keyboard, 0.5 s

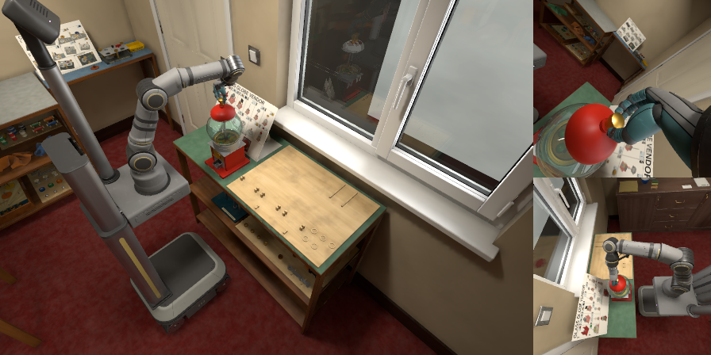R -192 736 1137, 1 100 0, -63 1 78, 24, tips 13 21 104, 20 58 105, 6 57 106. Base. Camera 1920, 0 74 68, 100 0 0

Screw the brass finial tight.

> a1 w1 e29 x17 thumb 0 7 -2 index -1 -2 -1 middle 0 -5 -2
